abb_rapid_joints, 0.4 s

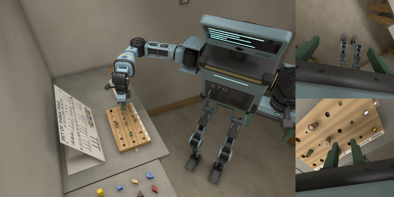R joints 117 84 -93 105 -91 88 -101, 423 -496 124, 0 0 -100, -85 -53 0, 27. L joints 142 34 -80 87 -68 115 -120, 484 193 412, 0 0 -100, 0 -100 0, 110. Torso joints 412. Base. Camera 1069 91 988, -61 -40 -68, -53 85 -2
T_ROB_R: MoveAbsJ [116.5,84.0,-92.6,105.4,-90.6,88.0,-100.6], vmax, fine, tool0;
T_ROB_R: g_MoveTo 26.8;
T_ROB_L: MoveAbsJ [142.5,34.2,-79.7,86.5,-67.6,115.2,-120.5], vmax, fine, tool0;
T_ROB_L: g_MoveTo 110.0;
Set_torso [412.2];
Set_base [0.0,0.0,0.0];

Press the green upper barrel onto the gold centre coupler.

T_ROB_R: MoveAbsJ [117.9,69.0,-97.1,99.7,-90.4,84.4,-91.3], vmax, fine, tool0;
Set_base [-0.1,-0.1,0.0];
